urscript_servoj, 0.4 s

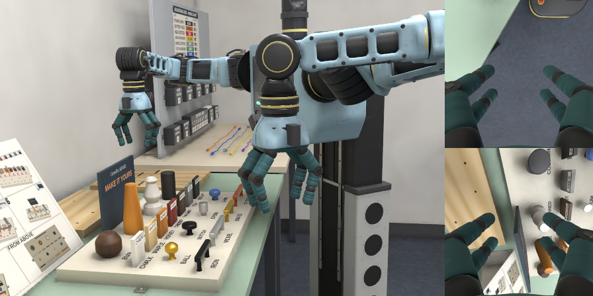R joints 86 74 -77 125 -86 98 95, 386 -274 1018, 0 1 -100, -71 70 0, 59, tips 19 -38 131, 19 38 131, -19 38 131, -19 -38 131. L joints 49 109 -44 137 -77 85 -147, 303 361 1013, 0 0 -100, -100 0 0, 60, tips 18 38 131, 19 -38 131, -19 -38 131, -19 38 131. Torso joints 705. Base. Camera 661 983 1238, -38 -91 -19, -92 39 -4
servoj([1.5046, 1.2905, -1.3436, 2.1780, -1.4927, 1.7072, 1.6665]) # right
rq_move(120) # right
set_thumb([0.019, -0.038, 0.131]) # right
set_index([0.019, 0.038, 0.131]) # right
set_middle([-0.019, 0.038, 0.131]) # right
set_ring([-0.019, -0.038, 0.131]) # right
servoj([0.8494, 1.8990, -0.7742, 2.3897, -1.3452, 1.4835, -2.5681]) # left
rq_move(118) # left
set_thumb([0.018, 0.038, 0.131]) # left
set_index([0.019, -0.038, 0.131]) # left
set_middle([-0.019, -0.038, 0.131]) # left
set_ring([-0.019, 0.038, 0.131]) # left
set_torso([0.705])
set_base([0.000, 0.000, 0.0000])

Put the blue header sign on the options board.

servoj([1.4779, 1.5857, -1.3236, 2.3257, -1.4674, 1.6848, 1.5895]) # right
rq_move(119) # right
servoj([0.8464, 1.8921, -0.7716, 2.3860, -1.3492, 1.4873, -2.5657]) # left
set_index([0.019, -0.039, 0.131]) # left
